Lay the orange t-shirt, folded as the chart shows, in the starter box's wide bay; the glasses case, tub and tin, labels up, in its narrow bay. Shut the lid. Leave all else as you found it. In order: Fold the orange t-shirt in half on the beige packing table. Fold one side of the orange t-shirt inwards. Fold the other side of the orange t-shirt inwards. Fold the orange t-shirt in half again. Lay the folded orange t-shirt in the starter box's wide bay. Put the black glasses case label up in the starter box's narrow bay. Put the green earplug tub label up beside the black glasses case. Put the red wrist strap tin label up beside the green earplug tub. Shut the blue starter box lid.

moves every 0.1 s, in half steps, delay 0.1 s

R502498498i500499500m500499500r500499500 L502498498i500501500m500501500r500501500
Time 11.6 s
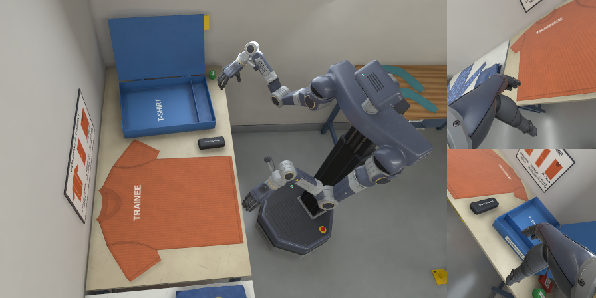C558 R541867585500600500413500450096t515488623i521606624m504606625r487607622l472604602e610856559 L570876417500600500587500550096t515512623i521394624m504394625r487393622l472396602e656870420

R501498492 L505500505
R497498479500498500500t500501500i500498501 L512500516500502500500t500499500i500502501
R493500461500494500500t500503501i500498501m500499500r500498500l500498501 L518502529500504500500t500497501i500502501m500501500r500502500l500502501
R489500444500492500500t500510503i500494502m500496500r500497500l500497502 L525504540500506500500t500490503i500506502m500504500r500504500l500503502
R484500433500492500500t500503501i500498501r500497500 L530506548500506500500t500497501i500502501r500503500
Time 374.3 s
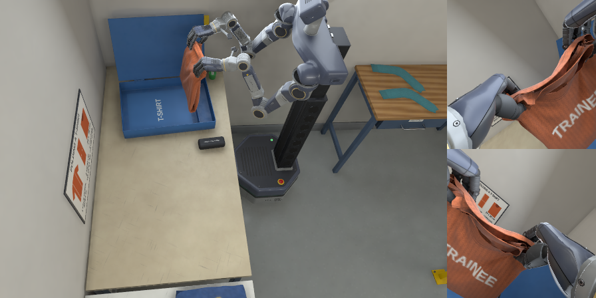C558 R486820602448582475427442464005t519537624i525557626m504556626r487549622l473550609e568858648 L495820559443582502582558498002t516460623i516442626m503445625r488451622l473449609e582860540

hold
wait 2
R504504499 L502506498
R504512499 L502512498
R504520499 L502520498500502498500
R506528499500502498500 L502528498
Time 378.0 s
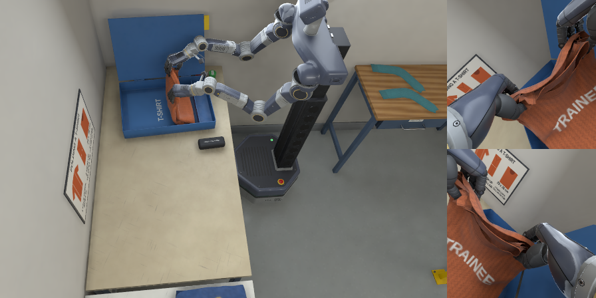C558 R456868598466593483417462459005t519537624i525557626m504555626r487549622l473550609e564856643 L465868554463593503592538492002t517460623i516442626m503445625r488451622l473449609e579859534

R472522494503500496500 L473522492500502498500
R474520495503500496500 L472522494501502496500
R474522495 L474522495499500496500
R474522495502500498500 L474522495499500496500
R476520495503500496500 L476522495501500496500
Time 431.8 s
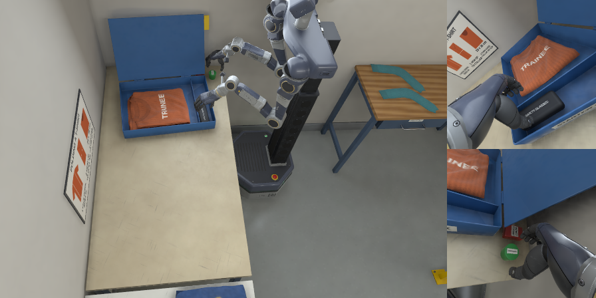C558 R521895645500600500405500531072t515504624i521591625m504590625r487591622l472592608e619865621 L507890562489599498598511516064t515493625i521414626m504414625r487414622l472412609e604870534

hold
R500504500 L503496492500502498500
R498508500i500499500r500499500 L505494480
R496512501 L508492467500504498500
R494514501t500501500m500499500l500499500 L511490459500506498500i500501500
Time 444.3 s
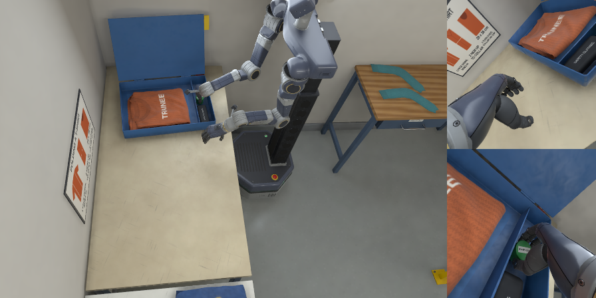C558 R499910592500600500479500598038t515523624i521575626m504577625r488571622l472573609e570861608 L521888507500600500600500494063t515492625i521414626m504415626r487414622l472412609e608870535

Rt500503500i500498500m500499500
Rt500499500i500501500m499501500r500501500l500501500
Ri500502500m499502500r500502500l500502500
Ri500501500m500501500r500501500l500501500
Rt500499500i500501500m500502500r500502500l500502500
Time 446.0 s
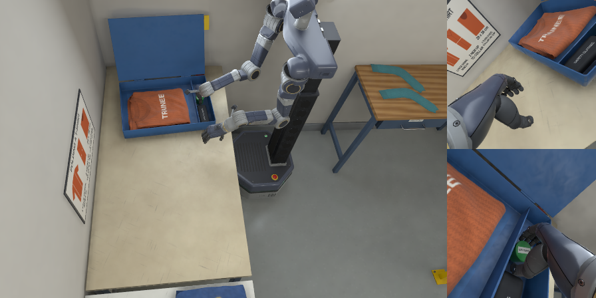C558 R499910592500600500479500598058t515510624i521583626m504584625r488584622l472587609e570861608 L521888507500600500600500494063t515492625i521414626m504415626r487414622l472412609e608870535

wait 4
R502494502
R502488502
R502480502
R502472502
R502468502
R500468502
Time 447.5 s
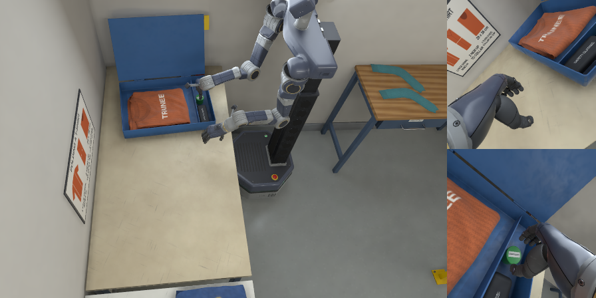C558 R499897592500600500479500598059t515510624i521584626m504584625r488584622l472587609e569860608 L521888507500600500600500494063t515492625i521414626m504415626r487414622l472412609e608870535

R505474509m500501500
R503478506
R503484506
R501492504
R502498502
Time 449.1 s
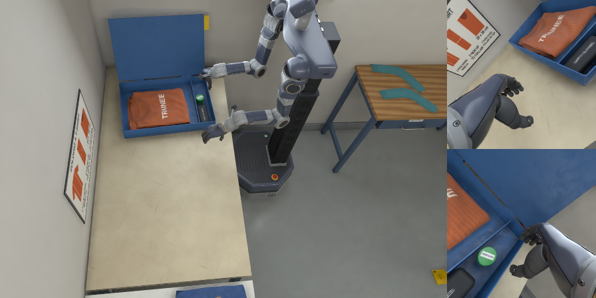C558 R509888605500600500453500588063t515508624i521586626m504586625r488586622l473589609e582868622 L521888507500600500600500494063t515492625i521414626m504415626r487414622l472412609e608870535

R526500536502470502500i500501500m500501500r500501500l500501500
R524502533501472504500i500501500
R522502533501472504500t500499500i500501500r500501500
R522504533504472503500
R522506533504472503500t500499500i500501500m500501500r500501500l500502499
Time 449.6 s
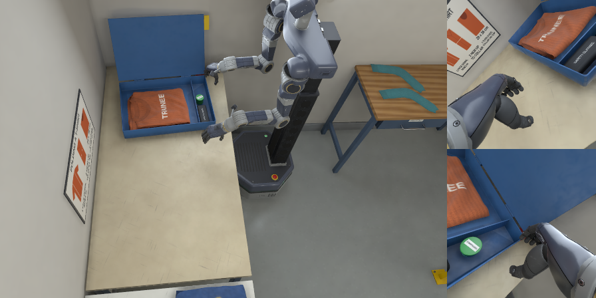C558 R515889615498600501430498572066t515506624i521587626m504587625r487588622l473589609e594870636 L521888507500600500600500494063t515492625i521414626m504415626r487414622l472412609e608870535

R520508533501472504500t500499500r500501500
R518510531501472504500t500499500i500502500m500502500r500501500
R516510530502472502500t500499500r500501500l499503499
R516510532502472502500t500499500r500501500l499504499
R514512534503472504500t500499500
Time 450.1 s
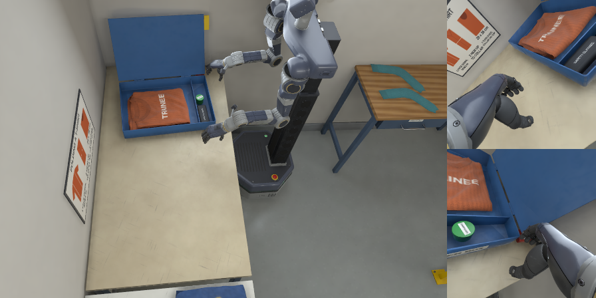C558 R520891623495600502414495550069t515505624i521589626m504589625r487589622l473588610e608868649 L521888507500600500600500494063t515492625i521414626m504415626r487414622l472412609e608870535

R511514536503472504500t500499500r500501500
R509514539501472506500t500499500e551470545
R507516541501474508500t500499500i500501500m500501500r500501500l500501500e550464547
R506522545501474510500e550460547
R508526549500476512500t500499500r500501500
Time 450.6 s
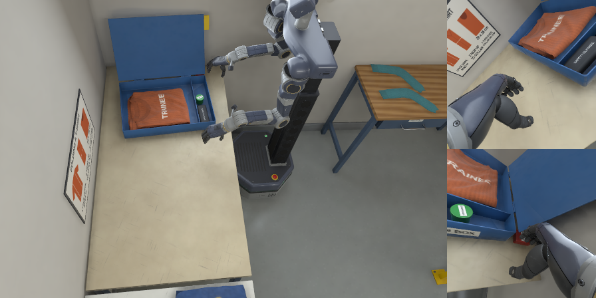C558 R522895633490599503404489526070t515504624i521589626m504589625r487590622l472592608e622860661 L521888507500600500600500494063t515492625i521414626m504415626r487414622l472412609e607870535

R506528549502476512500
R504532547502476512500
R503534541501476510500
R499534536501478510500
R490534527501484510500
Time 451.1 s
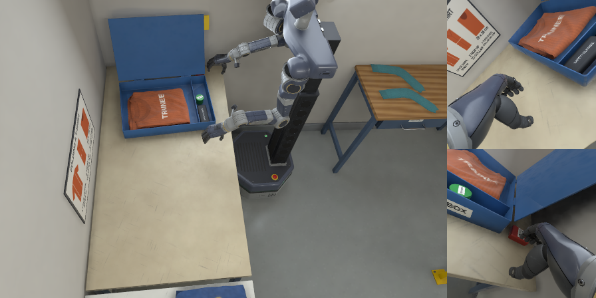C558 R523904646480598500402480503072t515504624i521590626m504590625r487591622l473591609e631849674 L521888507500600500600500494063t515492625i521414626m504415626r487414622l472412609e607870535

R499500504500500500500
hold
R502500500
hold
hold
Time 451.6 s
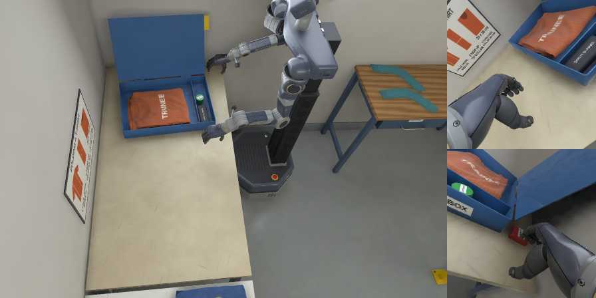C558 R522904646479598500402479502072t515504624i521590626m504590625r487591622l473591609e631848674 L521888507500600500600500494063t515492625i521414626m504415626r487414622l472412609e607870535

Re506504489
Re512512467
Re517520450
Re515520444
Re513518443
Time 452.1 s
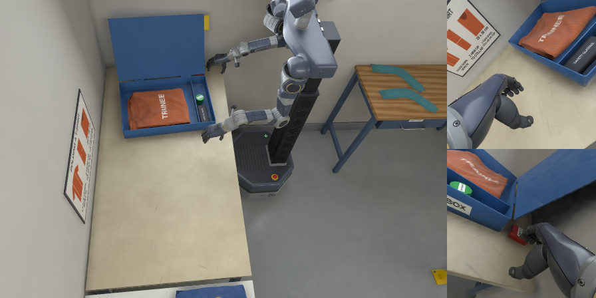C558 R522904647479598500402479502072t515504624i521590626m504590625r487591622l473591609e633851668 L521888508500600500600500494063t515492625i521414626m504415626r487414622l472412609e607870535

Re511518443
Re508516442
Re505514444
Re503514444
Re499512443
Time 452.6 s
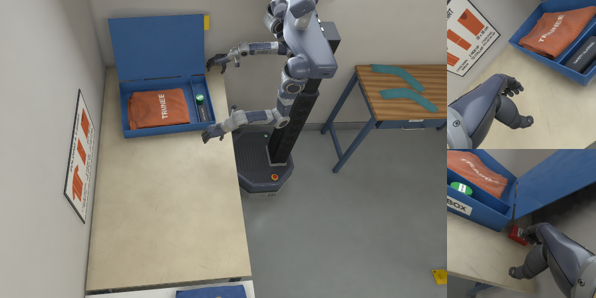C558 R522904647479598500402479502072t515504624i521590626m504590625r487591622l473591609e636855653 L521888507500600500600500494063t515492625i521414626m504415626r487414622l472412609e607870535

Re497510445
Re495508445
Re493508445
Re491508446
Re492506457
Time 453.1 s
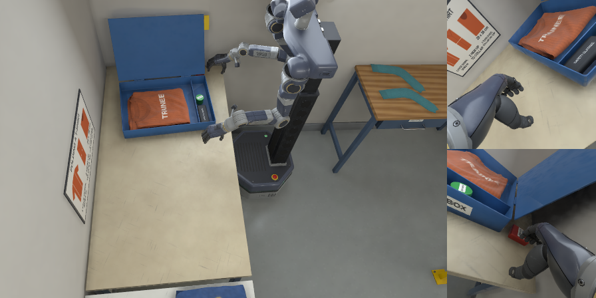C558 R522904646479598500402479502072t515504624i521590626m504590625r487591622l473591609e635858637 L521888507500600500600500494063t515492625i521414626m504415626r487414622l472412609e607870535

hold
hold
hold
R499504504500500502500
R497510506500498502500
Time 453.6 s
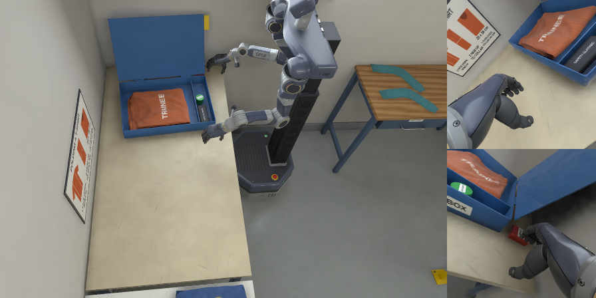C558 R522904646479598500402479502072t515504624i521590626m504590625r487591622l473591609e634859632 L521888507500600500600500494063t515492625i521414626m504415626r487414622l472412609e607870535

R495516509499494504500
R492520513499494506500
R490522515499494506500
R488520515499492506500
R487516510501490506500
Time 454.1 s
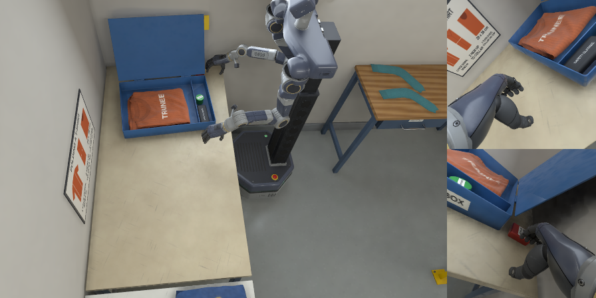C558 R520909649476597499403476498072t515504624i521590626m504590625r487591622l473591609e633860635 L521888507500600500600500494063t515492625i521414626m504415626r487414622l472412609e607870535

R487512506501492504500
R486508502500496502500
R484502500500498502500
R482500498
R480500497
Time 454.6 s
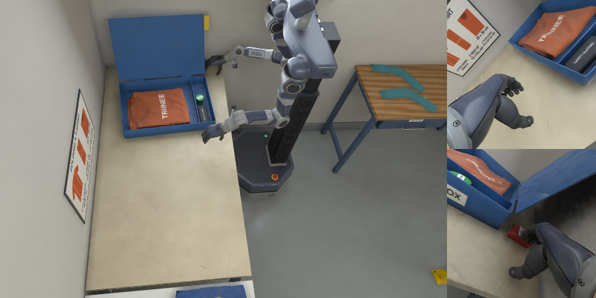C558 R515912650473596497404473492072t515504624i521590626m504590625r487591622l473591609e629862638 L521888507500600500600500494063t515492625i521414626m504415626r487414622l472412609e607870535

R478500497
R476500497
R476500497
R474500499
R472500498
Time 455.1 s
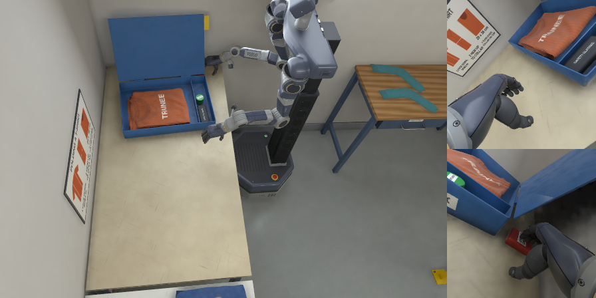C558 R509912650473596497404472492072t515504624i521590626m504590625r487591622l473591609e622865638 L521888507500600500600500494063t515492625i521414626m504415626r487414622l472412609e607870535

R472500496
R472500496m501501500
R472500496
R478500497m501501501
R486498498
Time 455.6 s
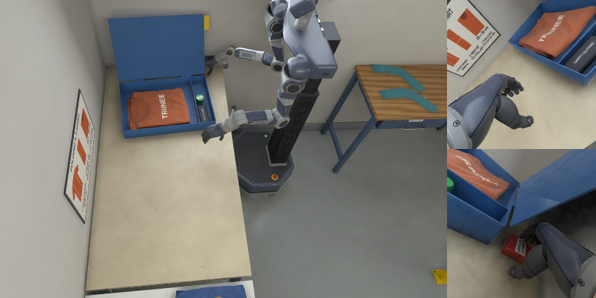C558 R501912649473596497404472492072t515503624i521590626m504591625r487591622l473591609e614868637 L521888507500600500600500494063t515492625i521414626m504415626r487414622l472412609e607870535

R494498499m500499500
hold
hold
R502500500500500498500
R500502500501500496500
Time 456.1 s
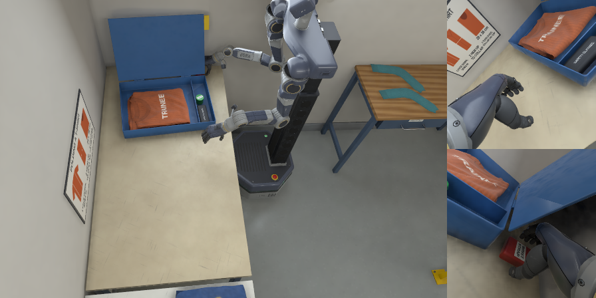C558 R498912648473596498404473492072t515503624i521590626m505590625r487591622l473591609e612868637 L521888507500600500600500494063t515492625i521414626m504415626r487414622l472412609e607870535

R500506500501500494500
R500508500499500490500
R498506500500500488500
R500506500502500488500
R500506500502500488500
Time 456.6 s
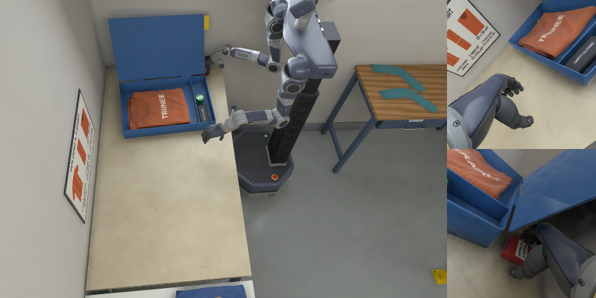C558 R498914648481598498402481491072t515504624i521590626m505590625r487591622l473591609e609869636 L521888507500600500600500494063t515492625i521414626m504415626r487414622l472412609e607870535

R502506500501500490500
R508504501501500494500t500498500
R514502502501500496500
R520502503501500496500
R524500503t501497500
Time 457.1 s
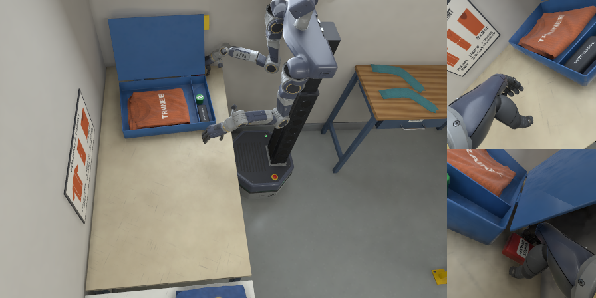C558 R500915649489599499401488491071t515504624i521590626m505590625r487591622l473591609e606869636 L521888507500600500600500494063t515492625i521414626m504415626r487414622l472412609e607870535

R526500503500500498500
R526500503500500498500
R524500503500500498500t500499500
R522500503500500498500
R520498503500500498500t499501500
